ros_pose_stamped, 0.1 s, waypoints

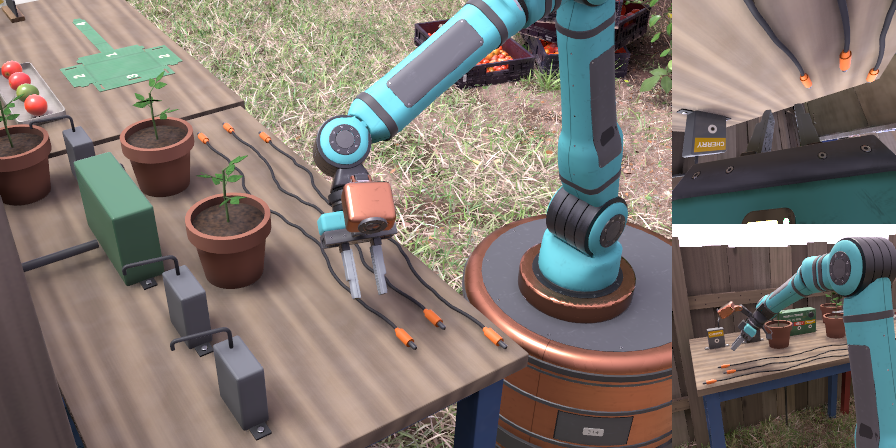R 781 122 879, 28 64 -72, -92 40 0, 30. Camera 1392 873 1661, -49 -66 -57, -79 61 -2
pose: {position: {x: 0.7810, y: 0.1224, z: 0.8785}, orientation: {x: -0.509, y: 0.775, z: 0.204, w: 0.314}}
gripper: {position: 0.0297}

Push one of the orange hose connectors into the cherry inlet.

pose: {position: {x: 0.7627, y: 0.1569, z: 0.8618}, orientation: {x: -0.607, y: 0.712, z: 0.232, w: 0.266}}
